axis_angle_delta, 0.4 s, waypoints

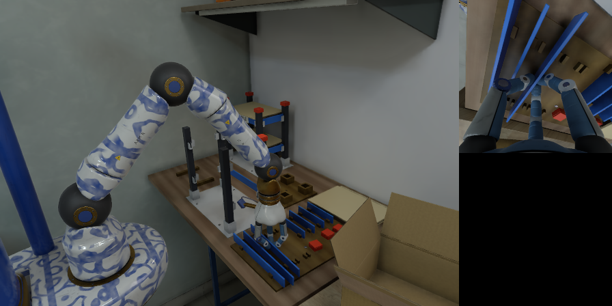R 498 -120 21, 0 0 -100, 100 -5 0, 2, tips 0 -10 146, 7 6 145, -7 6 145. Base. Camera 23 -728 649, 47 79 -40, 84 -53 -7

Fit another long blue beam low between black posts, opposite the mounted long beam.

position: -0.1 0.0 1.1; gripper: 0.0; thumb: 0.0 1.3 -0.7; index: -1.3 -0.9 -0.9; middle: 1.3 -0.9 -0.9
